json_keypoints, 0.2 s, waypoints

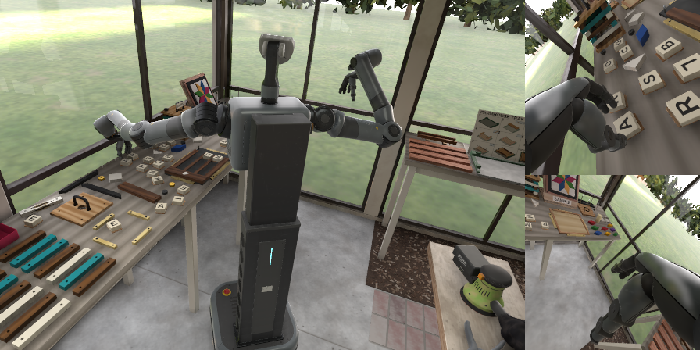R 362 -486 1296, 0 0 -100, 100 0 0, 96, tips 17 -13 122, 29 106 123, 6 107 125, -18 107 121. L 571 608 913, 0 0 -100, -92 40 1, 50, tips 16 -13 124, 27 -80 125, 6 -80 125, -13 -40 66. Base. Camera -1075 325 1744, 83 -24 -51, -23 -97 8
{"right": {"points": [361.8, -486.5, 1416.2, 303.9, -486.5, 1296.2, 419.9, -486.5, 1296.2], "thumb": [16.8, -12.7, 121.9], "index": [29.1, 106.0, 123.5], "middle": [5.6, 107.0, 124.6], "ring": [-18.0, 106.8, 121.1]}, "left": {"points": [571.8, 607.6, 1033.4, 539.0, 621.9, 913.6, 603.3, 593.8, 913.2], "thumb": [16.5, -13.3, 123.5], "index": [26.6, -79.8, 124.5], "middle": [5.6, -80.2, 124.8], "ring": [-13.1, -40.5, 66.4]}, "base": [0.0, 0.0, 0.000]}

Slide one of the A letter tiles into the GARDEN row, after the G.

{"right": {"points": [361.4, -486.7, 1416.3, 303.5, -486.7, 1296.3, 419.5, -486.6, 1296.3]}, "left": {"points": [571.2, 607.4, 1033.6, 538.3, 622.2, 913.9, 602.7, 594.2, 913.3], "thumb": [16.5, -13.1, 123.5], "index": [26.2, -79.5, 124.5], "middle": [5.6, -79.7, 124.7], "ring": [-13.2, -40.5, 66.5]}, "base": [-0.2, 0.0, 0.000]}
